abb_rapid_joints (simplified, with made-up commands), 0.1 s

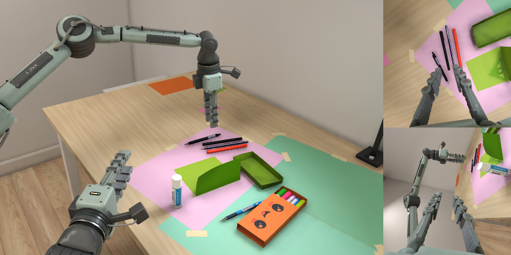R joints 59 19 -66 115 -101 24 -101, 412 248 174, -1 100 0, 0 0 -100, 30. L joints -38 126 14 58 128 -78 8, 562 623 99, 9 4 -100, 43 -90 0, 31. Torso joints 206. Camera 631 -272 589, -13 85 -51, 99 15 1
T_ROB_R: MoveAbsJ [58.9,18.6,-65.6,115.4,-101.0,23.7,-101.0], v10, fine, tool0;
T_ROB_R: g_MoveTo 29.9;
T_ROB_L: MoveAbsJ [-37.9,126.4,14.5,57.7,128.4,-77.8,7.8], v10, fine, tool0;
T_ROB_L: g_MoveTo 30.5;
Set_torso [206.3];

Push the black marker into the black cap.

T_ROB_R: MoveAbsJ [58.9,18.6,-65.5,115.5,-101.1,23.7,-100.7], v10, fine, tool0;
T_ROB_L: MoveAbsJ [-26.1,124.2,10.3,66.8,124.5,-80.7,12.1], v500, fine, tool0;
T_ROB_L: g_MoveTo 49.8;
